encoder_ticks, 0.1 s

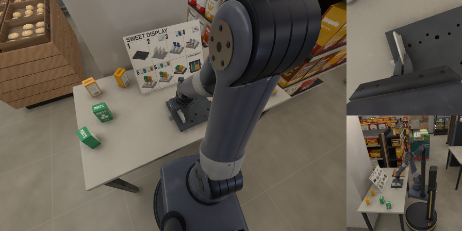R joints -7 22 121 8 20 -16, 411 52 900, 29 8 -95, 27 -96 0, 3. Torso joints 494. Base. Head -9 58. Camera 8 143 1504, 52 -8 -85, -16 -99 0
1974,2294,3422,2139,2279,1866,3,494,0,0,2048,1944,2713

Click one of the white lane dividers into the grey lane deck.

1975,2292,3419,2137,2287,1868,0,494,0,0,2048,1942,2712
